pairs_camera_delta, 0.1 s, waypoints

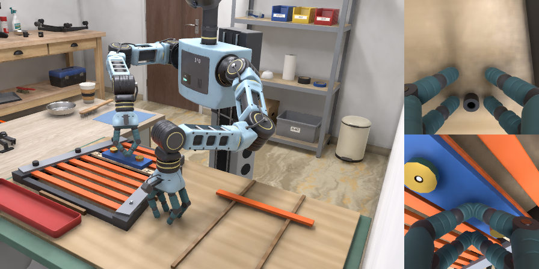R -243 59 1183, 5 100 2, 97 -6 25, 0, tips 19 -2 129, 19 6 129, -19 4 130, -19 -4 130. L -90 208 963, -4 93 38, -81 -25 53, 27, tips 19 22 131, 19 -21 131, -19 -22 131, -19 22 131. Base. Camera 587, 4 -92 -38

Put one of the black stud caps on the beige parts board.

R: position x=-1 y=+10 z=+3 rotation rx=+0.0 ry=+0.3 rz=+0.0 grip=+1 thumb thumb_x=+0 thumb_y=+36 thumb_z=-32 index index_x=+0 index_y=-47 index_z=-54 middle middle_x=+0 middle_y=-46 middle_z=-56 ring ring_x=+0 ring_y=+46 ring_z=-55 | L: position x=-1 y=+1 z=-1 rotation rx=+0.1 ry=+0.0 rz=+0.0 grip=-6 thumb thumb_x=+0 thumb_y=-5 thumb_z=+0 index index_x=+0 index_y=+5 index_z=+0 middle middle_x=+0 middle_y=+5 middle_z=+0 ring ring_x=+0 ring_y=-5 ring_z=+0 | base forward=+0 left=+0 turn_left=+0.0
